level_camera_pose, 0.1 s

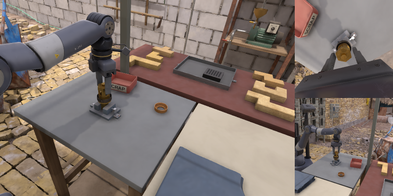R -134 380 600, 0 100 0, 61 0 -79, 56. Base. Camera 500, 5 57 82, 100 -8 0
R467595400500600500561500421056 B500500500

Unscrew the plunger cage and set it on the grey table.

R467595400500600500542500409056
